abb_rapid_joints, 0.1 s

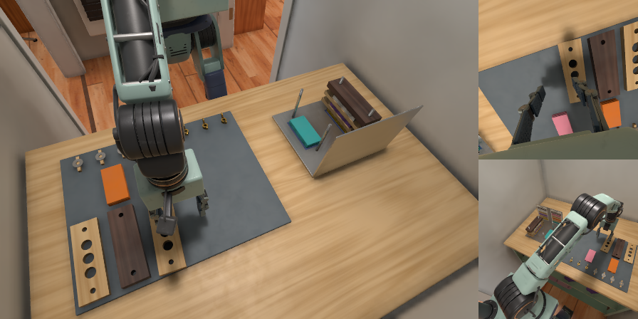R joints 19 61 6 64 -7 54 -9, 645 -172 73, 1 -1 -100, -5 -100 1, 67. Torso joints 411. Base. Camera 862 -169 605, -47 26 -84, 41 91 5
MoveAbsJ [18.9,61.4,6.4,64.4,-7.2,54.2,-8.7], vmax, fine, tool0;
g_MoveTo 67.2;
Set_torso [410.8];
Set_base [0.0,0.0,0.0];

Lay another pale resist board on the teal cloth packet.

MoveAbsJ [20.4,62.8,6.1,61.4,-6.8,55.7,-9.4], vmax, fine, tool0;
Set_base [-0.1,-0.1,0.0];
